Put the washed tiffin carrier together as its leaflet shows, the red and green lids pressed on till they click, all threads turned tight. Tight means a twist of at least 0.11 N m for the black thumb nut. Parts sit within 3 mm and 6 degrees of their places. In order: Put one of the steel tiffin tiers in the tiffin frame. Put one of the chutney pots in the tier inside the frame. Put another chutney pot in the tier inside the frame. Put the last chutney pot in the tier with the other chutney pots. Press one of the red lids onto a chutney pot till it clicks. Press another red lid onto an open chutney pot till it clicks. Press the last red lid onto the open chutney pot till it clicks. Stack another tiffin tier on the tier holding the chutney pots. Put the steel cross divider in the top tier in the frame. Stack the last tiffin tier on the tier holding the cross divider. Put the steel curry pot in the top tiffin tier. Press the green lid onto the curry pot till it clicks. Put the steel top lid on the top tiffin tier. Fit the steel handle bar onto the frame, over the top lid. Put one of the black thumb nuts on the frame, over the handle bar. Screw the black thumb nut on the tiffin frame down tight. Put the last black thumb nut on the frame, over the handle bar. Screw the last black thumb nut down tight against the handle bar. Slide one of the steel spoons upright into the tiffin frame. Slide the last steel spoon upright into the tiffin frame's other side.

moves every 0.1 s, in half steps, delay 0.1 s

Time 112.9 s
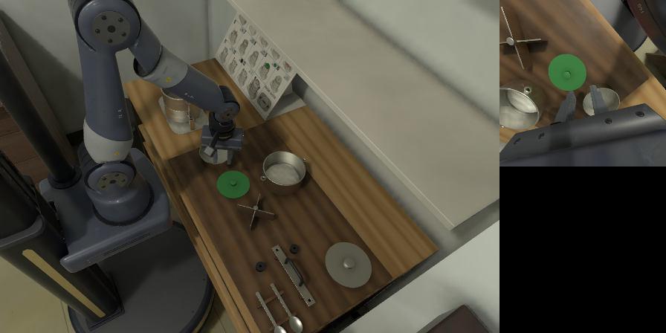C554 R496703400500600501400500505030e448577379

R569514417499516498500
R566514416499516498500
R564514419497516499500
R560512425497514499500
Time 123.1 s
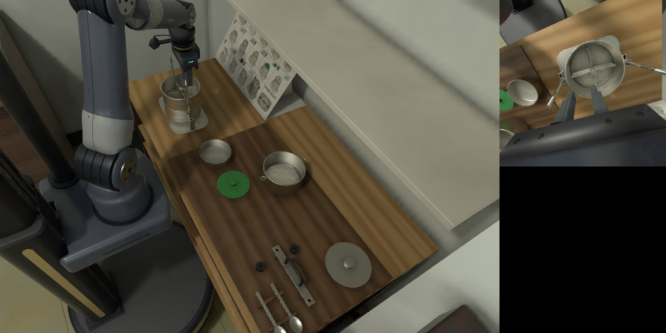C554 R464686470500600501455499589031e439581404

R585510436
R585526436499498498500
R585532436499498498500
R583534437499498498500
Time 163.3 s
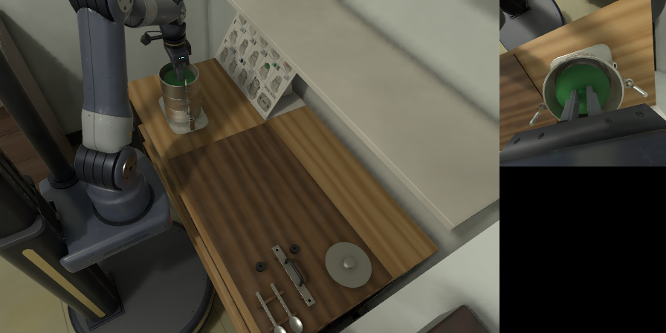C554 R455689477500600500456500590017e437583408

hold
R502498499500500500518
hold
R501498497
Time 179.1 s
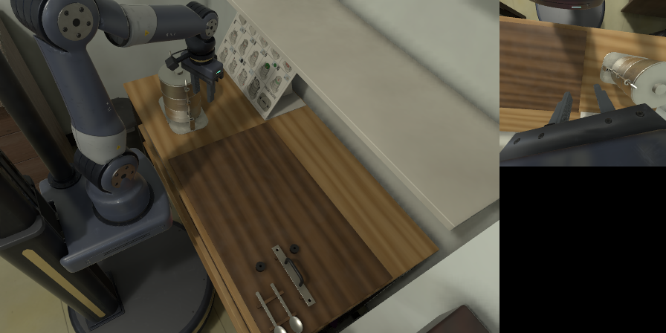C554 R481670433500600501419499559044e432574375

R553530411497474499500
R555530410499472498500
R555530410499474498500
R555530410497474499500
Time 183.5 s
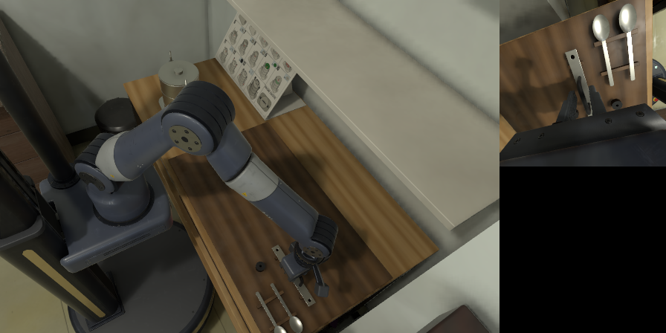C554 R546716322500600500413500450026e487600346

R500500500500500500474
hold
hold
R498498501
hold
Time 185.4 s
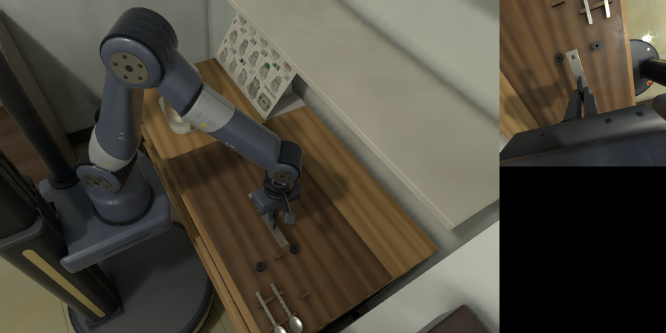C554 R526693357500600499413499451008e460580365

R449456584
R449454584
R449456584
R449456584
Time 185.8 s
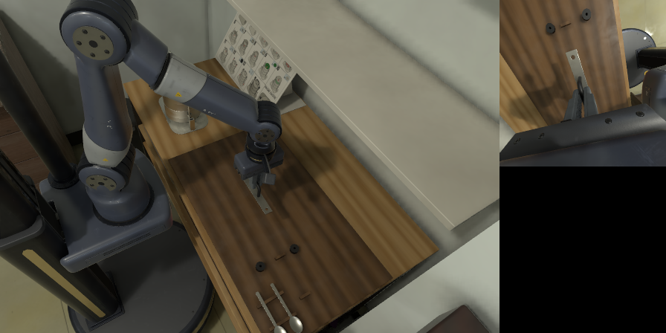C554 R516684373500600499412500452008e449576370

R451456583
R449456584501502502500
R451456583
R450456586503502501500
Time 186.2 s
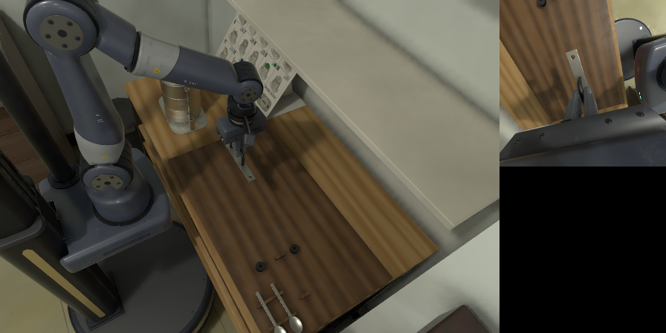C554 R504674394500600499412499453008e433574371

R450456586
R451454585
R452456582
R451456583
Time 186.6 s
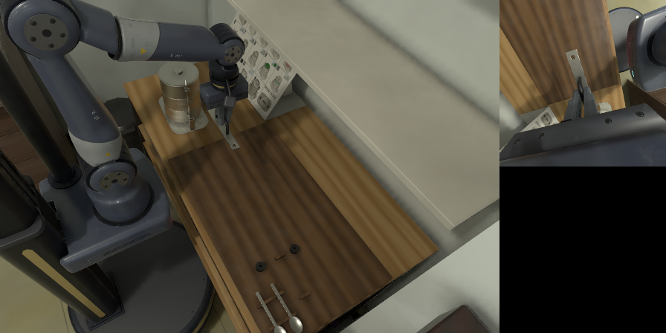C554 R494665410500600499412500453008e427574369

R451456583501502502500
R451454585
R450454587
R450456586
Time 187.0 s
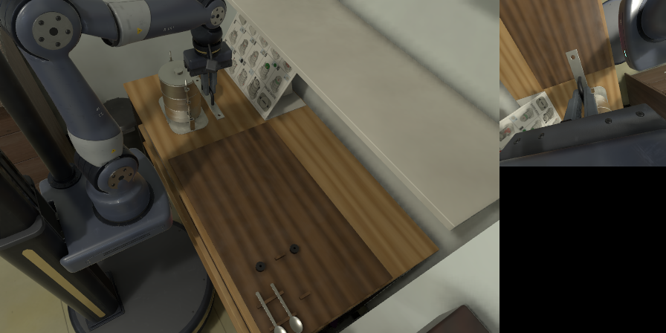C554 R483656429500600499411500454008e427574369

R451458583
R452460587503502501500
R450470587
R449490588501502502500
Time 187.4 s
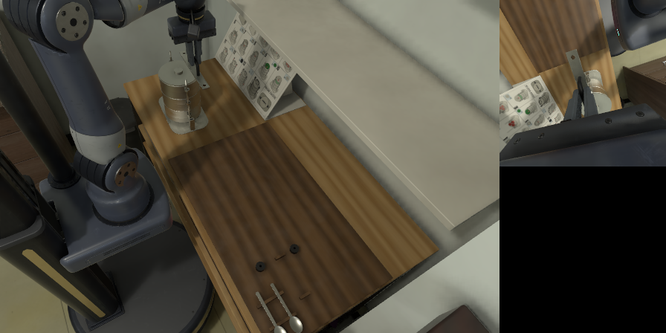C554 R472647447501600500411500455008e430574373

R449512588
R454538581
R459556572
R465560561501502502500
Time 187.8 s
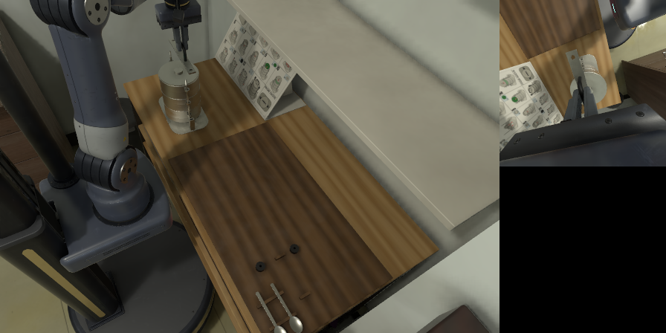C554 R461652466500600499411500455008e433575385

R473554546
R485546529
R493534514
R499516503
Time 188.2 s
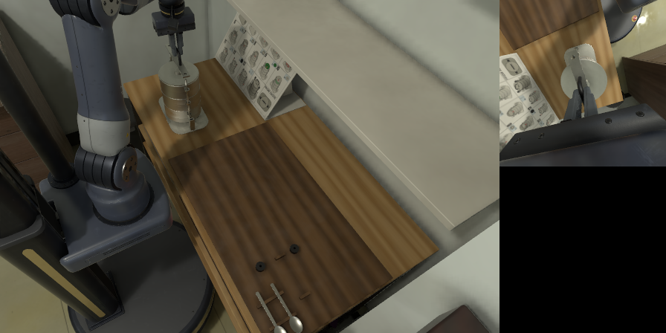C554 R456664475500600499410499456008e435578396

hold
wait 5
R500498496
hold
hold
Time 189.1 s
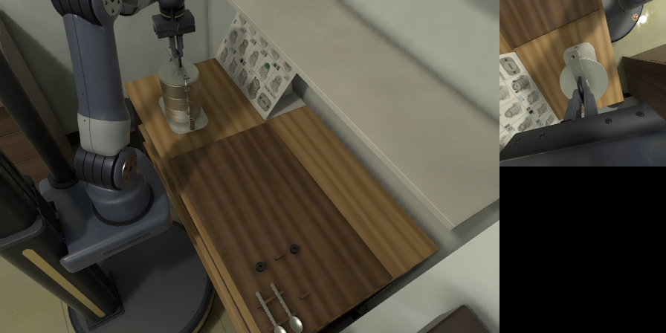C554 R456665475500600499410499456008e435578397

R501500497
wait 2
R501502497
R501506497
R501510497
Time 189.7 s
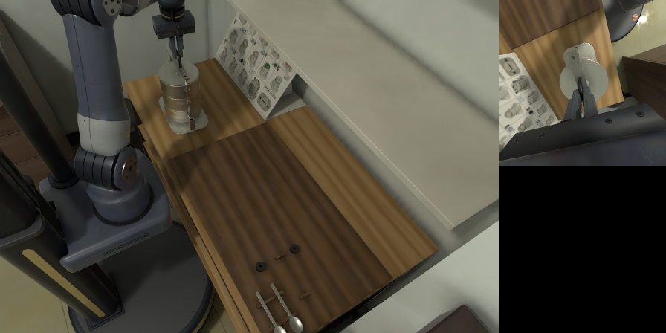C554 R456666474500600499410499456008e435578397

R501510497
R501508497
R501508497
R501510497
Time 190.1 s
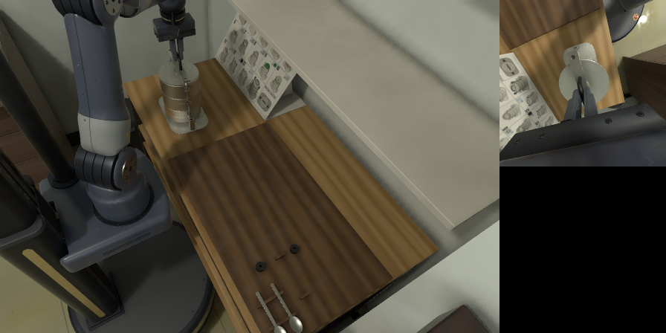C554 R456668474500600499410499456008e435579398

R501508497
R501508497
R501508497
hold
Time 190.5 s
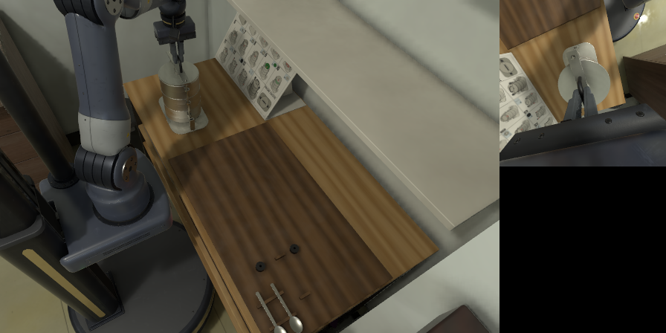C554 R456670474500600500410499456008e436579398

R501500497
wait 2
R501502497
R501504497
hold
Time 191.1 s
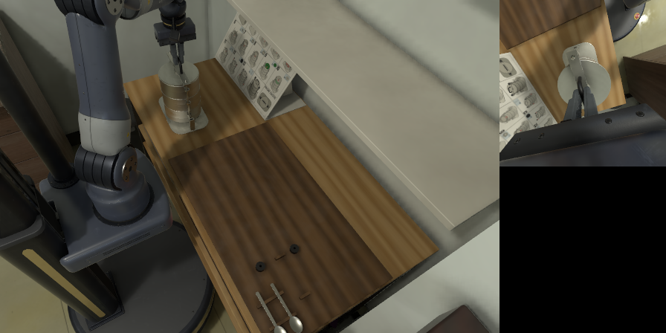C554 R456672474500600500410499456008e436579399

hold
hold
R501500497500500500522
hold
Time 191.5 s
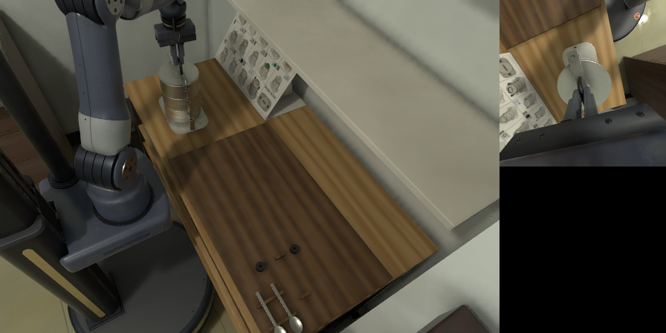C554 R456672474500600500410499456009e436579399

hold
hold
hold
hold
R499488498
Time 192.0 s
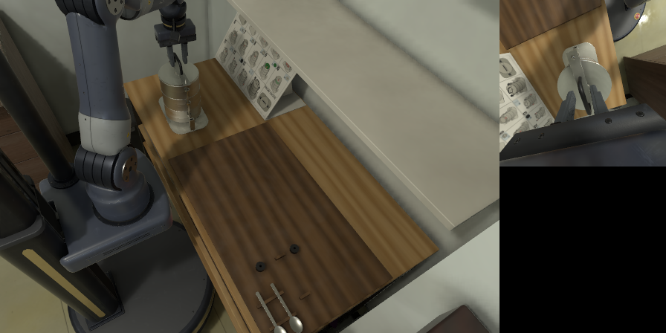C554 R456672474500600499410499456030e436579399

R499470498
R502452495502506499500
R507438488500512500500
R520452468500520500500
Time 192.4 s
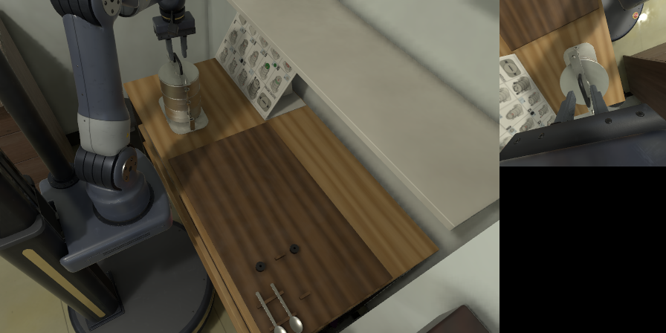C554 R457664474500600500409500459030e435578397

R542488438500528500500
R555516419500530500500
R559530415500528500500
R559536415500528500500
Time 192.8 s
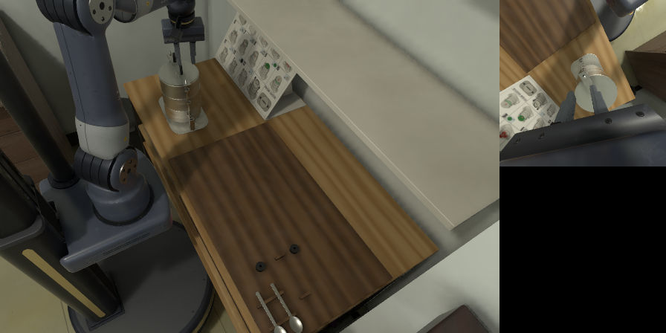C554 R466663461500600500402500478030e435576387

R560538412500528500500
R557536418500526500500
R557538415499526498500
R559536415499528498500
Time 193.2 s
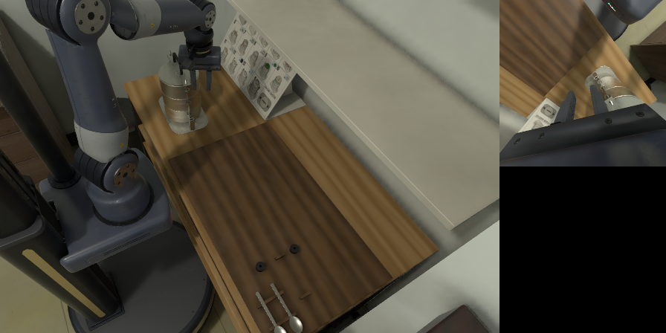C554 R479671442499600501400499499030e435575380

R558536417497528499500
R560538416497528499500
R558536417499526498500
R559536415499526498500
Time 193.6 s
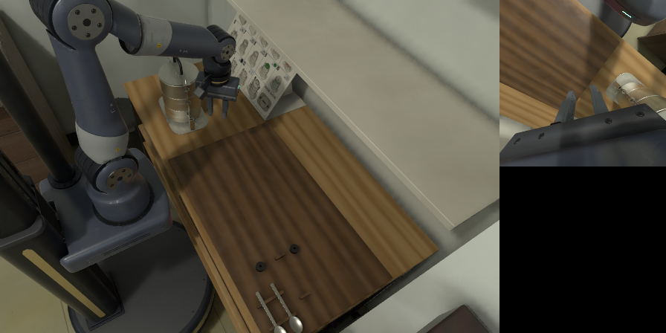C554 R491679424499600500402499520030e436575377

R558536417499526498500
R560538416500528500500
R560536416498526501500
R560536416497526499500
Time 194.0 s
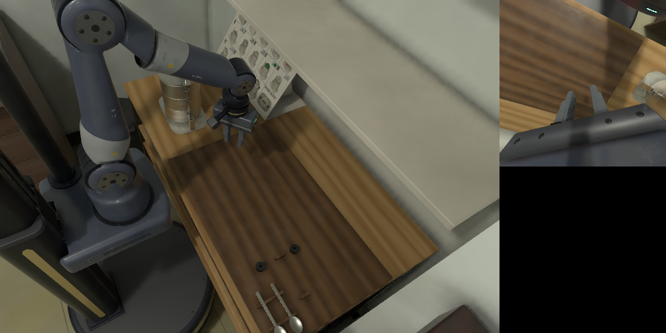C554 R504688405499600501408499540030e443575377

R561536418499528498500
R559538419499528498500
R558538417497526499500
R562538416497526499500
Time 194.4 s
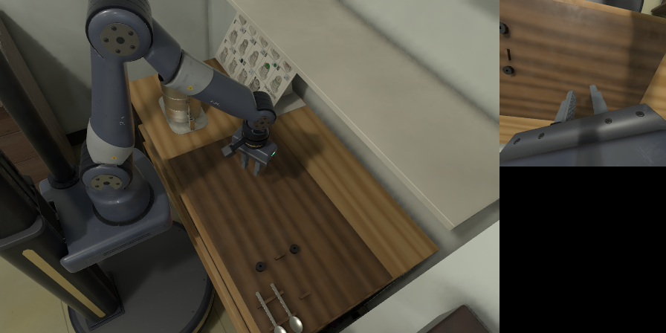C554 R518697385499600501420499560030e458579374

R560540416499526498500
R559540419499526498500
R560540416499528498500
R560540416499528498500
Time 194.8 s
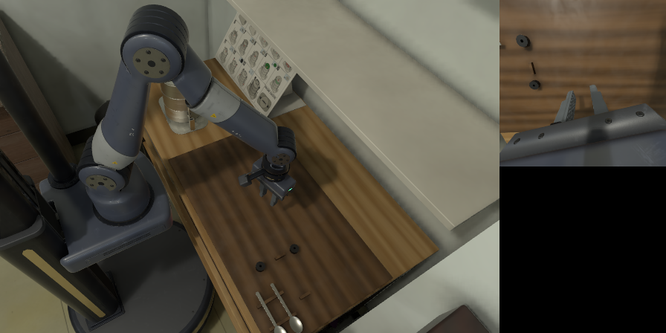C554 R529705369499600501432499573030e469584370

R558542417497528499500
R556540423498526501500
R553536429500522500500
R543528440499518498500
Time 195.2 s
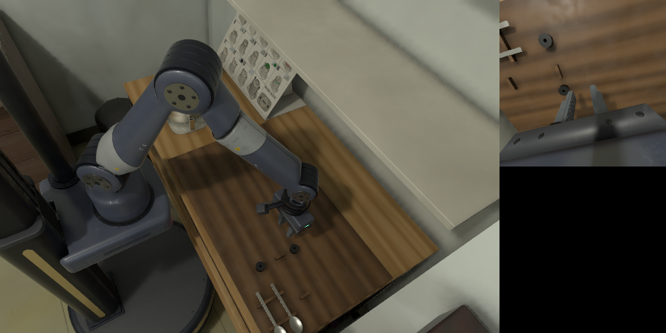C554 R542714351499600501448499586030e482592361

R530520460499514498500
R518512476499508498500
hold
hold
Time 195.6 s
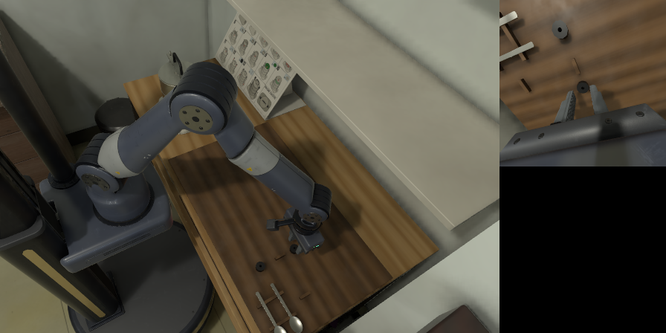C554 R547718343500600501456499590030e488598356

hold
hold
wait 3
R499500503
hold
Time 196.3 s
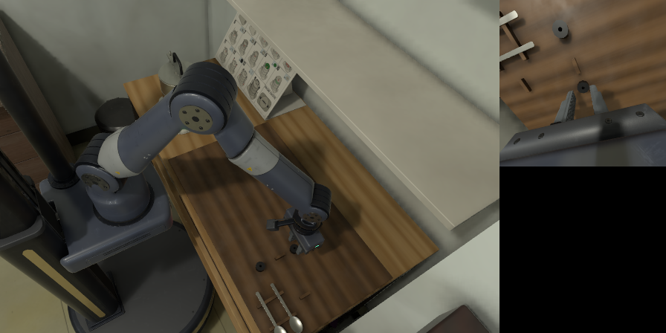C554 R547718343500600500456500590030e488598356

hold
hold
R498498501500502500512
hold
hold
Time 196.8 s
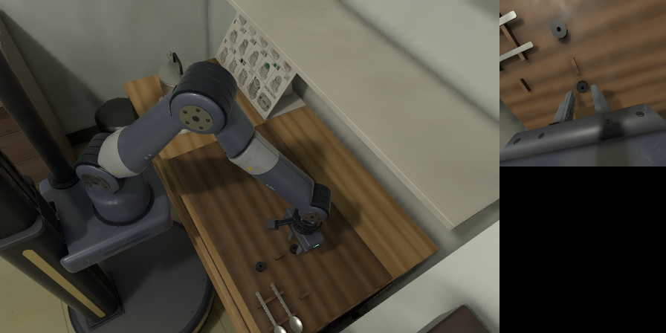C554 R547718344500600500456500590038e488598356

hold
R497504499
R498516501
R498524501
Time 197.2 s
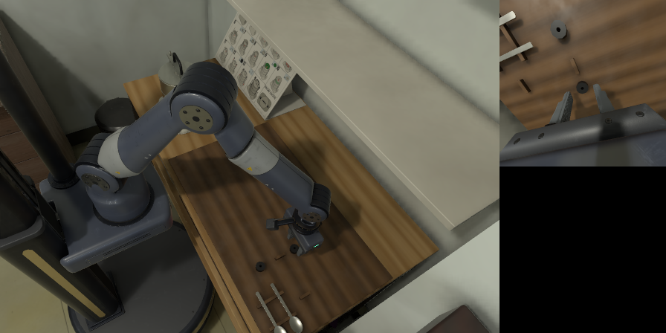C554 R547719343500600500456500590042e488599356

R498526501
R498524501
R500522500
R500514500
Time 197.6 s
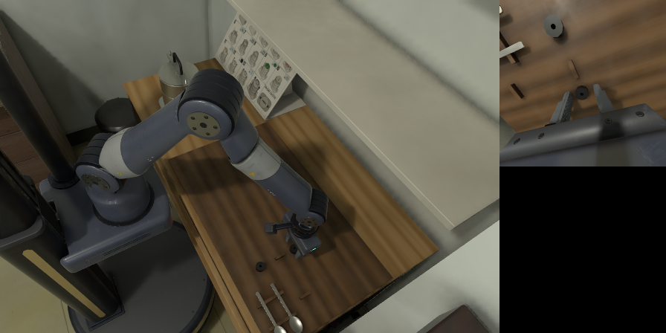C554 R547725344500600500456499590042e491601355

hold
R498500501
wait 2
R499500498500500500460
R499500498500500500460
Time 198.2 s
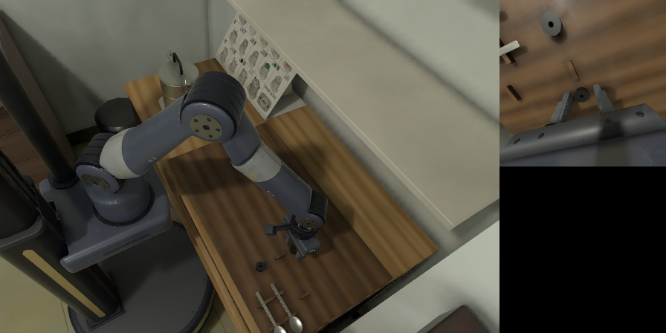C554 R547726344500600500456500590042e492602355

R498498501500500500460
R498498501
hold
hold
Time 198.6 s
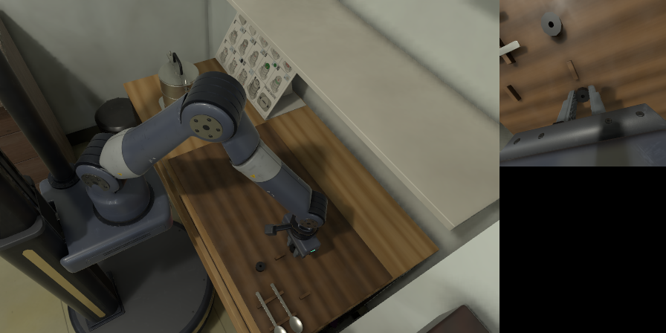C554 R547726344500600500456500590024e492602355

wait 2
R496484506
R489468514
R473460532500496500500
R460460552500494500500
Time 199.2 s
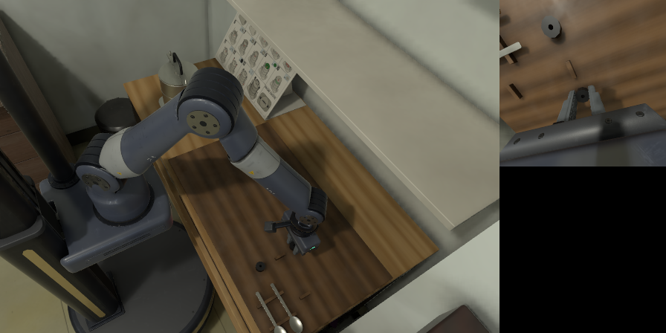C554 R546723345500600500456500590024e490600356

R450458568500492500500
R445458575501492502500
R443458576501492502500
R442458578500492500500
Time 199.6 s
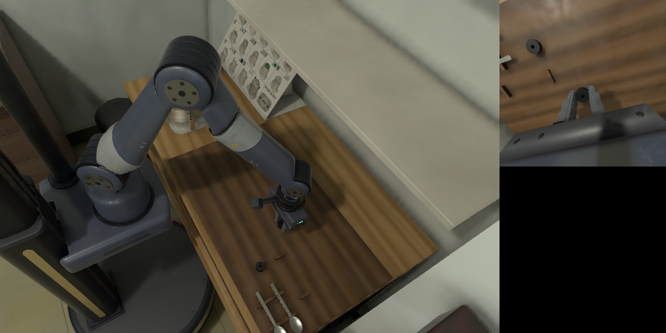C554 R536714359500600500451500587024e480591364

R442462578500492500500
R442462578503492501500
R442462578503490501500
R442462578501490502500
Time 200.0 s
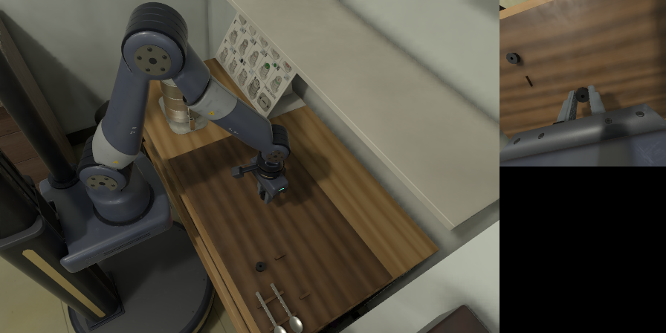C554 R524705376500600500446500584024e466583372

R443464576501492502500
R442462578503492501500
R440460579503492501500
R444462577501492502500
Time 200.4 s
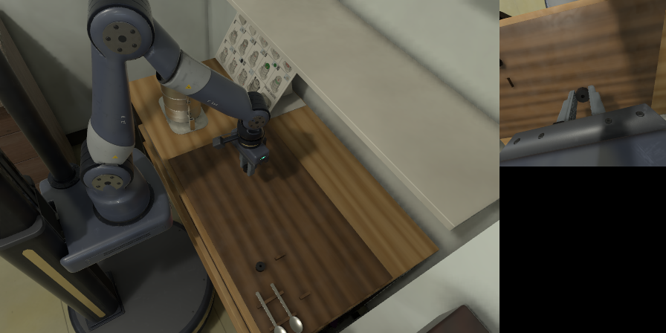C554 R511696394500600500440500580024e453578377

R444462577501492502500
R442462578501492502500
R440462579503492501500
R443462580503490501500
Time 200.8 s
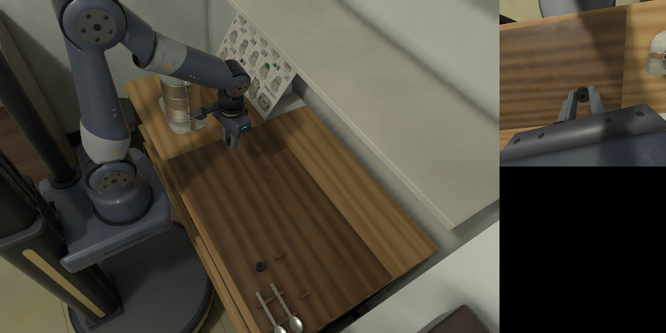C554 R498688411500600500436500577024e441575378

R444460579501490502500
R445462577501492502500
R444462579501492502500
R443462580501492502500
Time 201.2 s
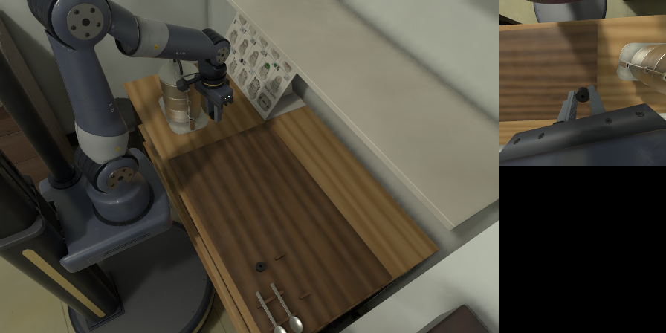C554 R486680428500600500431501572024e435575377

R444462577503492501500
R444462577503492501500
R443462580501492502500
R445468577501490502500
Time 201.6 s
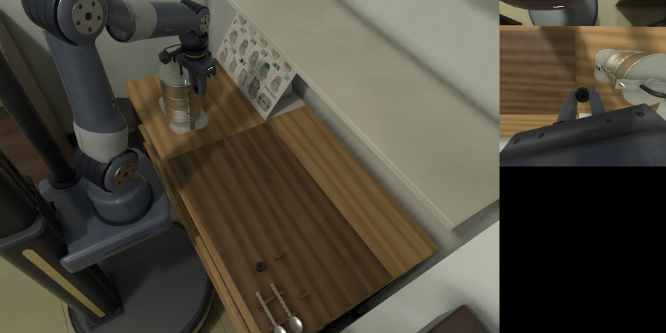C554 R471670447501600500426500567024e434575381

R455488563501492502500
R467510547501494502500
R485524525501496502500
R496526506
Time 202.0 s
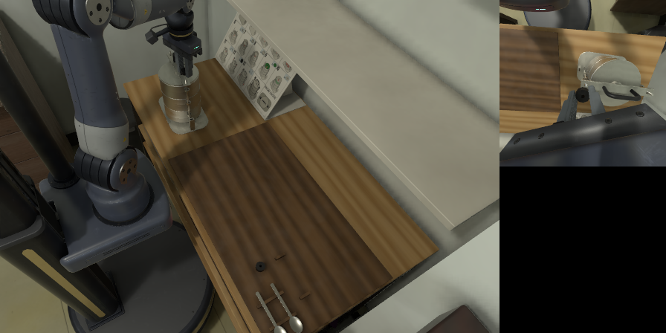C554 R463669459500600500422500563024e434576387

R502518499
hold
hold
hold
